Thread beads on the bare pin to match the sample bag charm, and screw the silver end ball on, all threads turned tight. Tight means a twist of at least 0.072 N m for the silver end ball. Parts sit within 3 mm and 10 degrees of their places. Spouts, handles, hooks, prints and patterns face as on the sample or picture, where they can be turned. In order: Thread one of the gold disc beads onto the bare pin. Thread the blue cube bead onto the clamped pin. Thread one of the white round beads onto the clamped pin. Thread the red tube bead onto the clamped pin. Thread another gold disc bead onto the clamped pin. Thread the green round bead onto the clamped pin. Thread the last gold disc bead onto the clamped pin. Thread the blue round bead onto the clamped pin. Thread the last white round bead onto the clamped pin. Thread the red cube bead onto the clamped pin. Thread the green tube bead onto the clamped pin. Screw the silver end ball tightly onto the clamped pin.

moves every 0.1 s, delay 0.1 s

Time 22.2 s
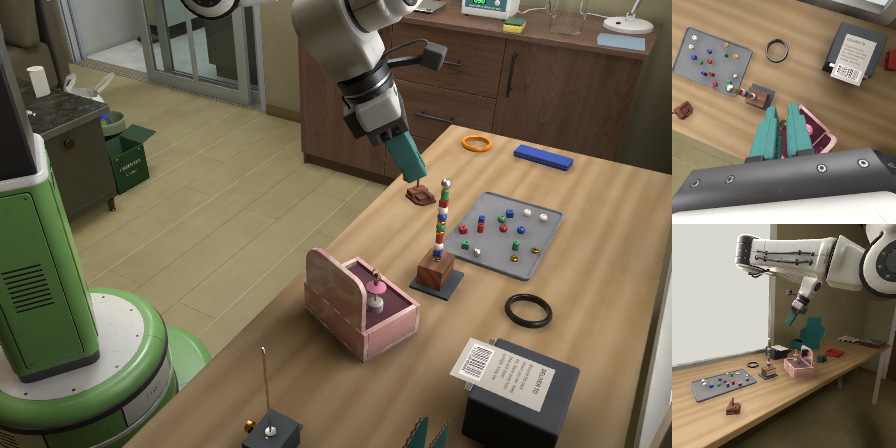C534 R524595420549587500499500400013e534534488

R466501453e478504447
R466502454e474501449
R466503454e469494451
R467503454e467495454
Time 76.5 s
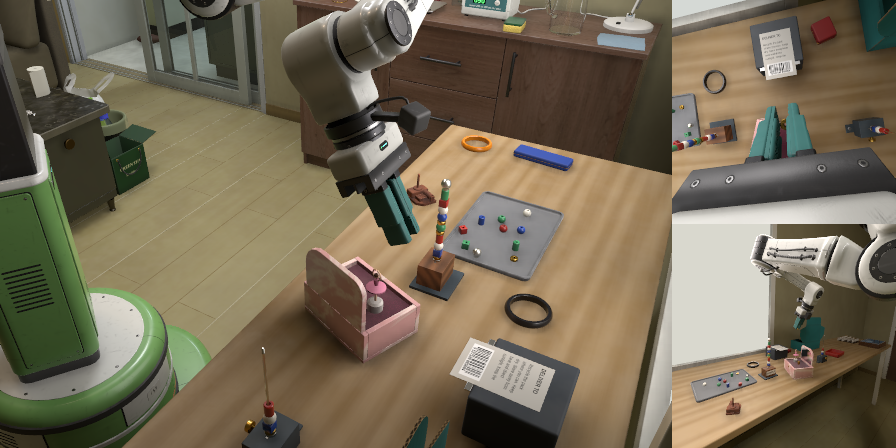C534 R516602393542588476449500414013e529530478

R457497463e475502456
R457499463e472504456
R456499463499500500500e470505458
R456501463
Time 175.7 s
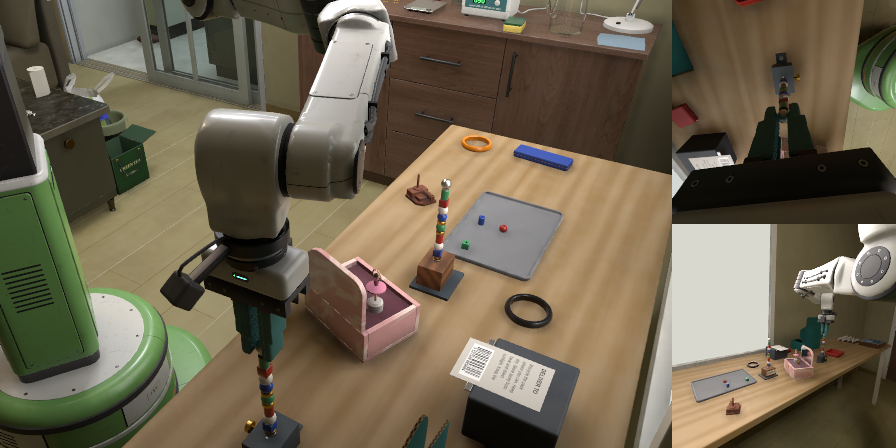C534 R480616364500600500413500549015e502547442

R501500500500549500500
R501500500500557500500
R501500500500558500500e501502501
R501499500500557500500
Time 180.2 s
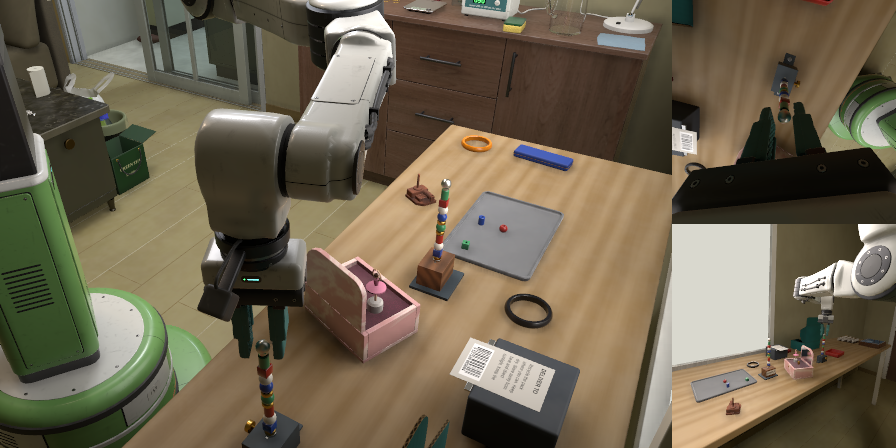C534 R480616364500600500400500504022e503553443

R500499500500497500500
R500499500500479499500
R501499500500459499500
R500500500500447500500e500499501
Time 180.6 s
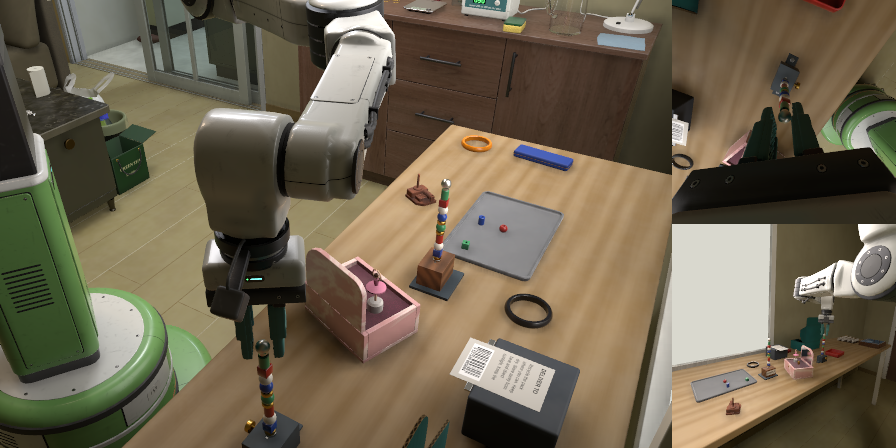C534 R480616363501600500403501475022e503553443

R501500500500443500500
R500499500500442500500
R499500500500442500500
R500500500500443499500
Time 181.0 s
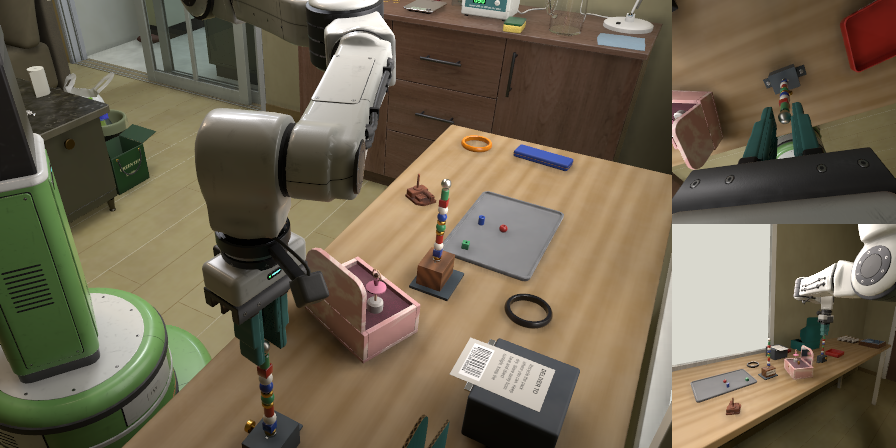C534 R480616363500600500453500412022e503553443

R500500500500443499500
R500499501500442500500
R500500501499442500500
R500500500500442500500
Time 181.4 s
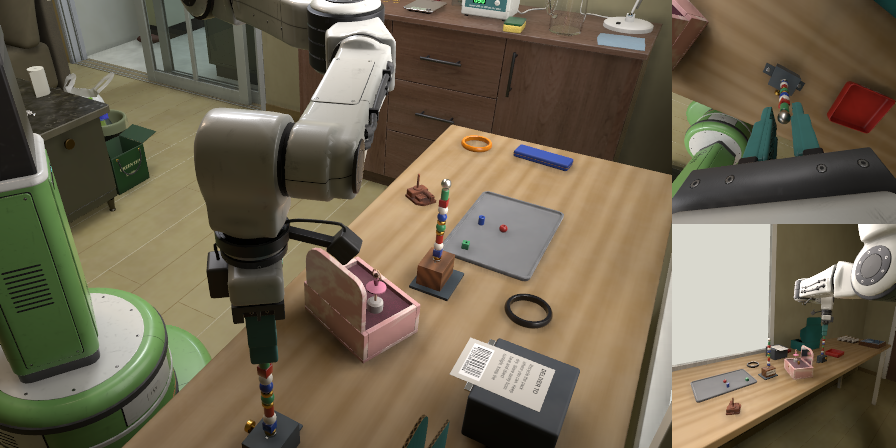C534 R481616364500600500543500410022e503555443

R499500500500442500500
R500499500500442500500
R500499500500443500500
R500500500500443500500
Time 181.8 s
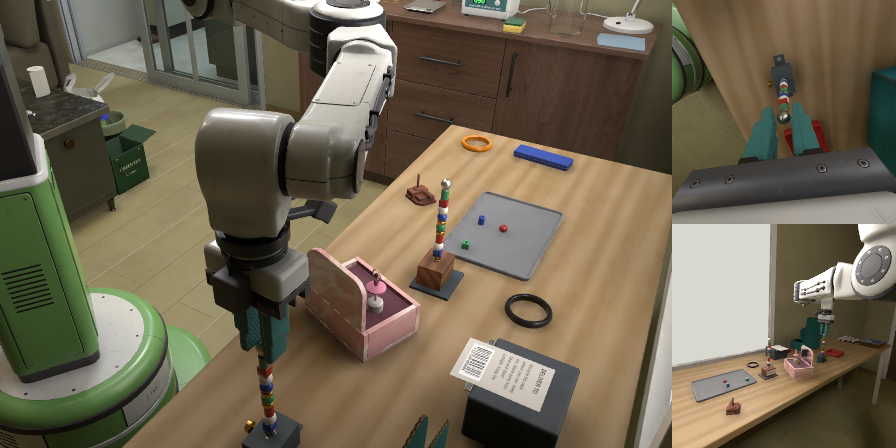C534 R481616363500600500596500471022e503556443

R499501500500442499500
R500500500500442500500
R500499500500442500500
R501499500500442500500
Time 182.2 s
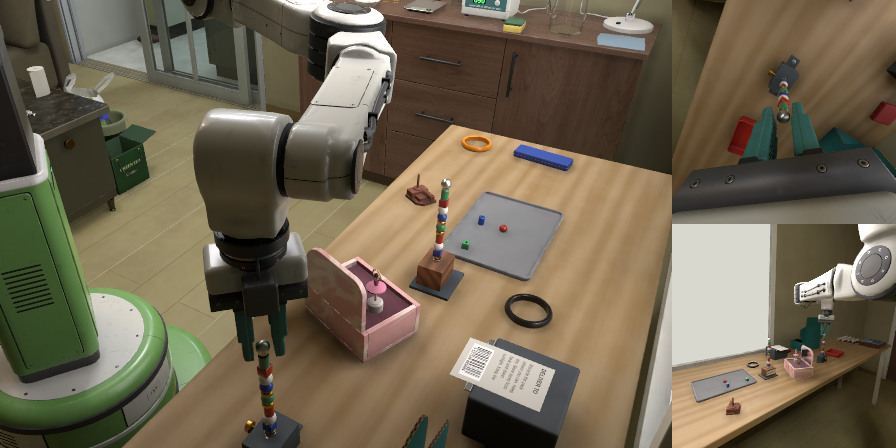C534 R481616364500600500590500543022e503558443

R499500500500442500500
R499500500500442500500
R500500500500443500500
R500499500500443499500e502474501
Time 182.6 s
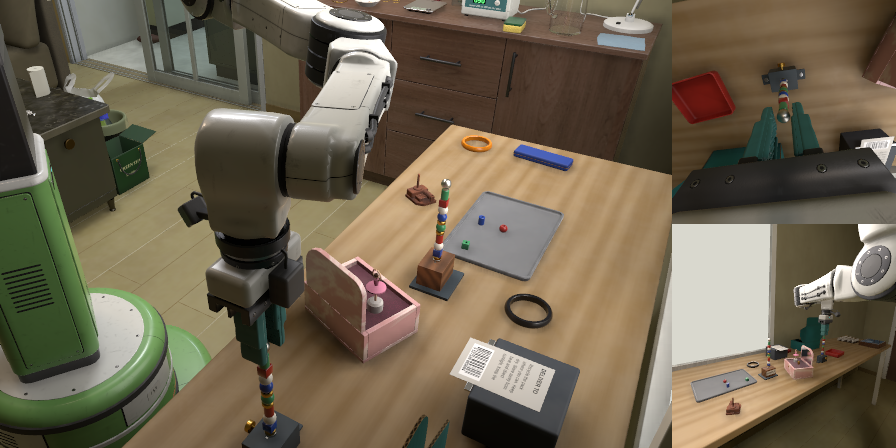C534 R480616363500600500519500598022e503560443

R500500500500442499500
R502498500499441500500
R500501501499442501500
R500499501500442500500
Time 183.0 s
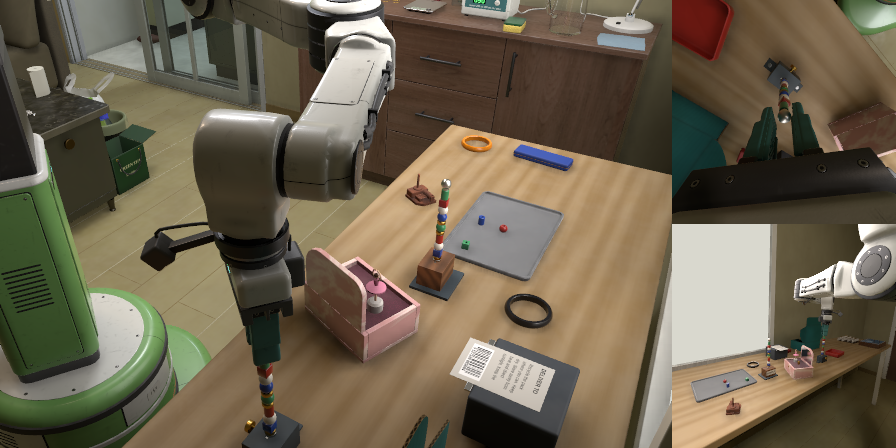C534 R481616364500600500449500586022e503555443

R499500500500444500500
R500500499500461500500
R501500500500483500500
hold
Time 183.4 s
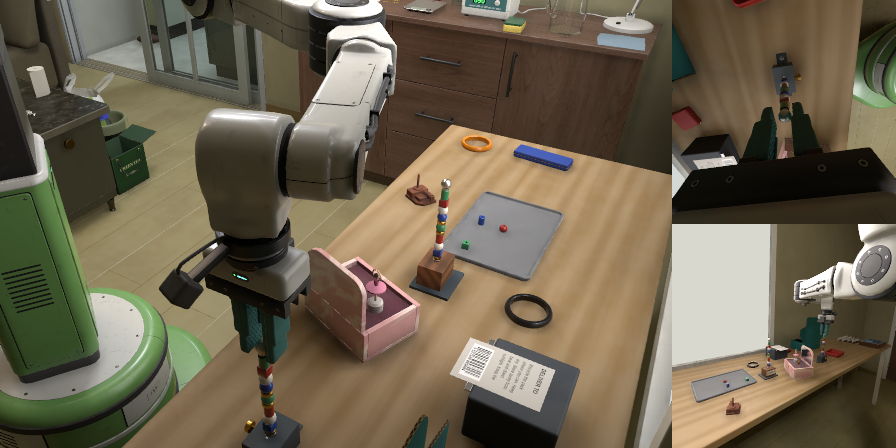C534 R481616363500600500411500545022e503556443

R500499500500500500488
hold
Re499472500
hold
hold
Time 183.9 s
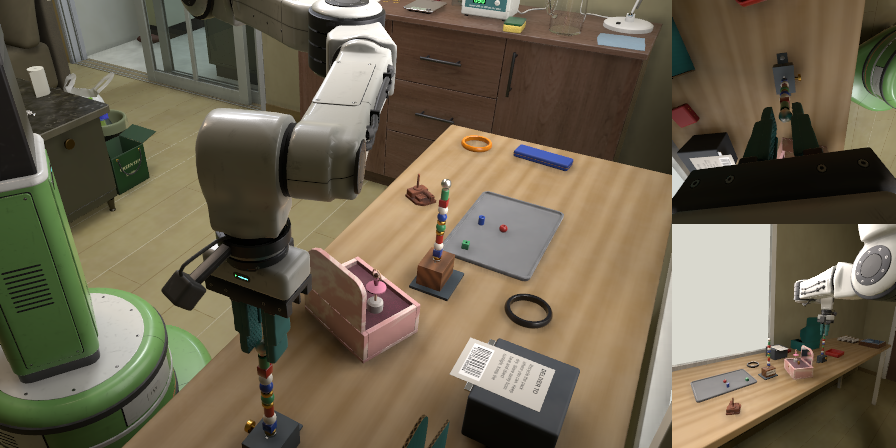C534 R480616364500600501411500545015e503556443

R501500500
R501500500500501499500
R501500500500519499500
R501500500500541500500
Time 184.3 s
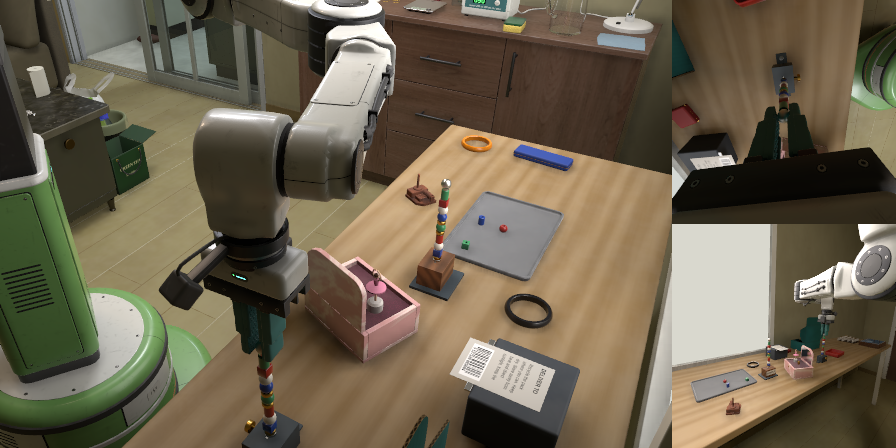C534 R480616364501600500421500561015e503556442

R501500500500554500500
R501500500500557500500
R501500500500558500500
R501500500500558500500
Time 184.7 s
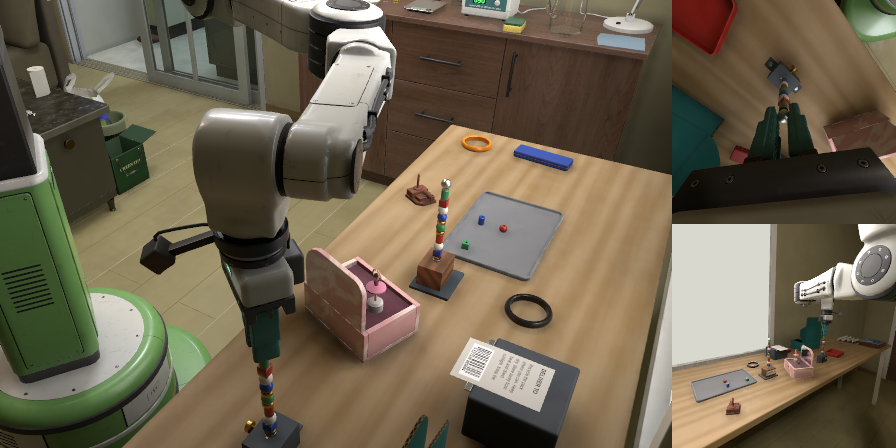C534 R480616363500600500481500598015e503557443

R501500500500557500500
R501500500500557500500
R501500500500558500500
R501500500500558500500
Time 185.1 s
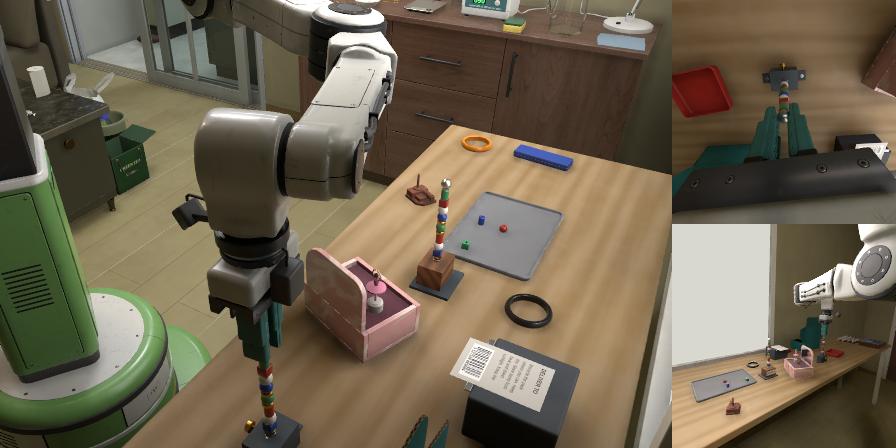C534 R480616363500600500568500574015e503558443

R501500500500558499500
R501500500500558499500
R501500501500557499500
R501500501501557500500
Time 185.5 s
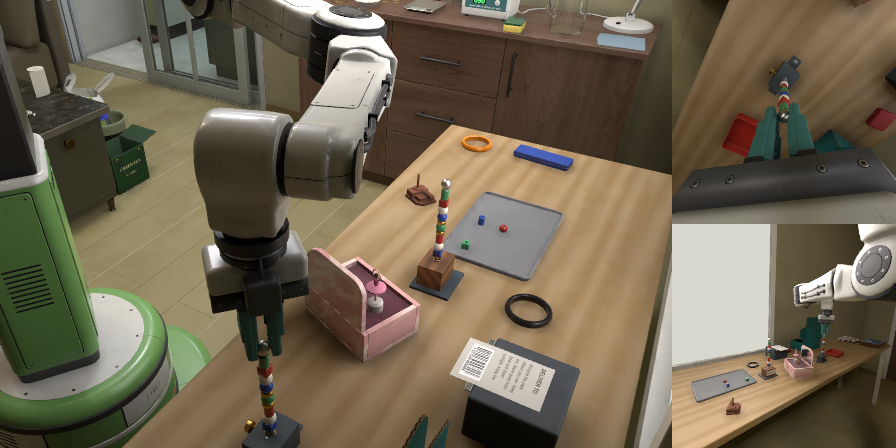C534 R480616363500600500600500510015e503559443

R501500501501558500500
R501500500500558499500
R501500500500558499500
R501500501500558500500
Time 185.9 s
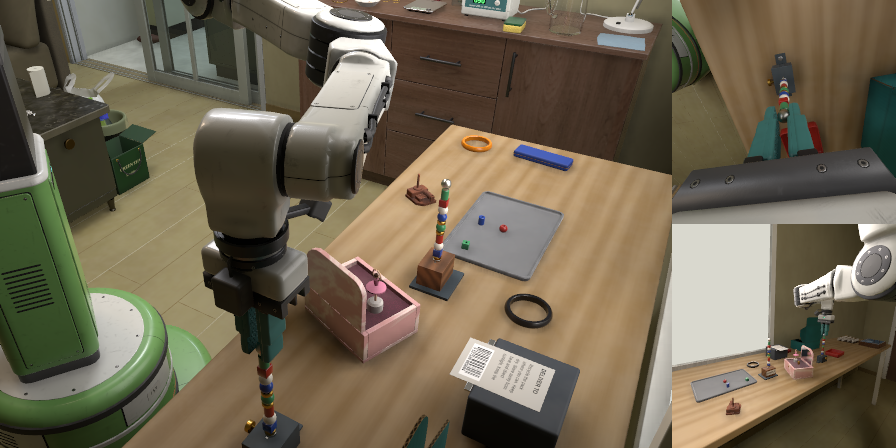C534 R480616363500600500566500425015e503560443

R501500501500558500500
R501500501500557500500
R501499500501557499500e500472499
R501499500500558499500
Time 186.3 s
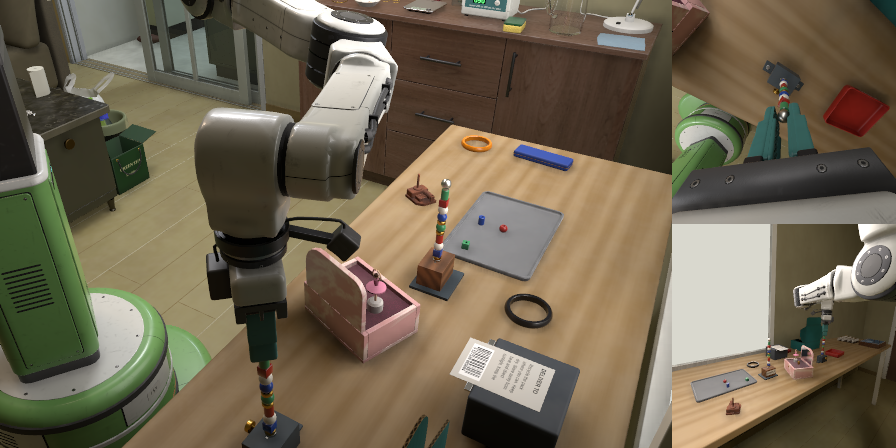C534 R480616363500600500500500400015e503557443

R502499500500558499500
R502499500500558500500
R501499500500557500500
R501499500500557500500
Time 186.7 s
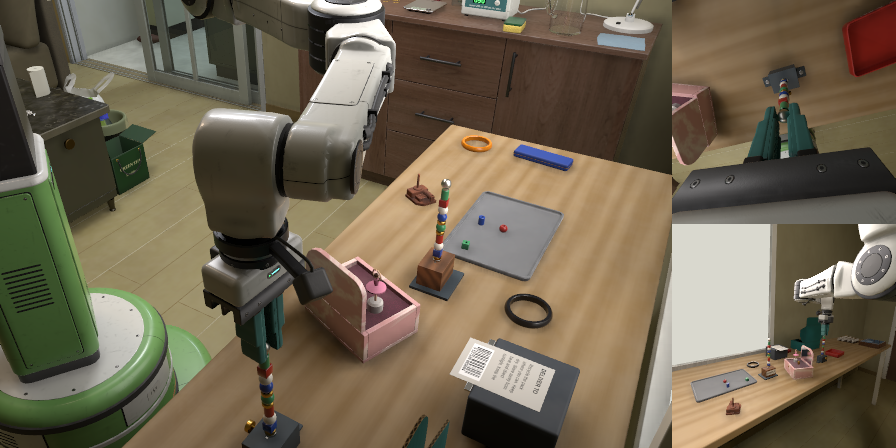C534 R480616364500600500426500433015e503555443

R501499500500558500500
R501499500500557500500
R501499500500539500500
R501499500500517500500
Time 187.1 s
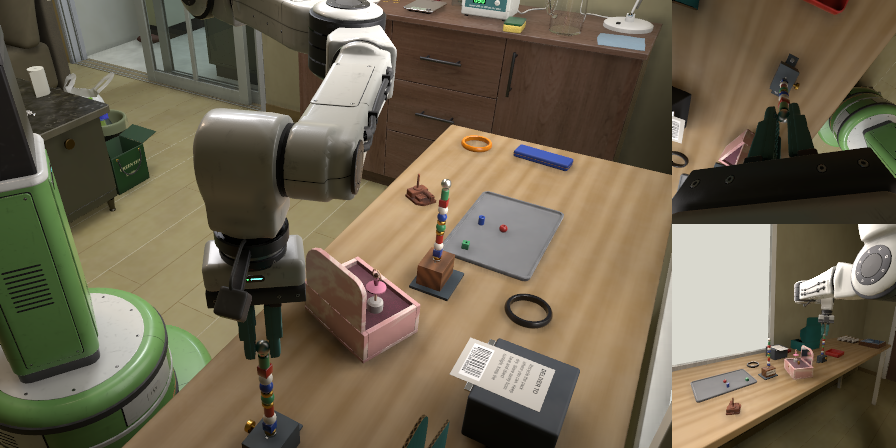C534 R480616364500600500400500503015e503557443

hold
hold
R501499500500499500510
R501499500500499500507
hold
